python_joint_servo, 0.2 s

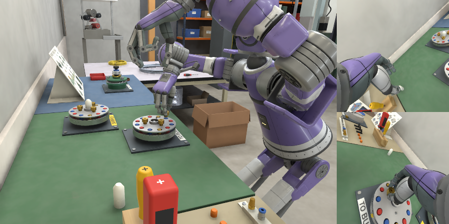R joints 128 46 -78 128 -103 72 -137, 447 -38 122, 0 0 -100, 74 67 0, 14, tips 15 31 124, 24 61 126, 7 59 125, -10 43 56. L joints 154 45 -78 84 91 -94 30, 556 203 342, 0 0 -100, -98 19 0, 44, tips 15 -17 124, 24 -77 126, 6 -76 125, -10 -40 66. Torso joints 330. Base. Camera 702 799 436, -28 -90 -34, -96 29 2
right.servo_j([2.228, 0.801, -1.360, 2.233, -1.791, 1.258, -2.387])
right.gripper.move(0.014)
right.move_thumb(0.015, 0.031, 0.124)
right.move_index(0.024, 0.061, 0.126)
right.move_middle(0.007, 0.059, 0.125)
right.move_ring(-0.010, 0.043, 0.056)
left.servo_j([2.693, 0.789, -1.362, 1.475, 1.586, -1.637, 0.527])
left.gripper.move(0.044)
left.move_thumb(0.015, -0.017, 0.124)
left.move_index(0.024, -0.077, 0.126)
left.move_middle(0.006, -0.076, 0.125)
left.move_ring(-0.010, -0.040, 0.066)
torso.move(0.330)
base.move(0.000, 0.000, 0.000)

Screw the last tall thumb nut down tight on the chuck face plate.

right.servo_j([2.219, 0.934, -1.327, 2.211, -1.719, 1.254, -2.525])
right.gripper.move(0.000)
right.move_thumb(0.017, 0.047, 0.119)
right.move_index(0.022, 0.052, 0.122)
right.move_middle(0.006, 0.052, 0.122)
